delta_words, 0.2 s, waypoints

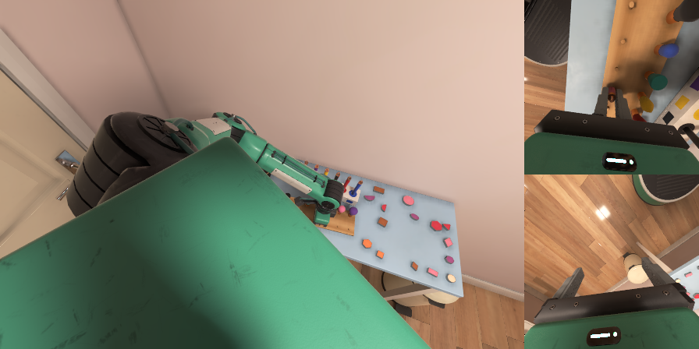R 623 609 -292, 0 100 0, -62 0 79, 110. L 210 835 333, -1 100 0, 25 0 97, 14. Base. Head 52 57. Camera 864, 0 84 54, 100 0 0

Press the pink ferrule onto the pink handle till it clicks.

R right 0 L up 4 away 1 close 14 B500500500
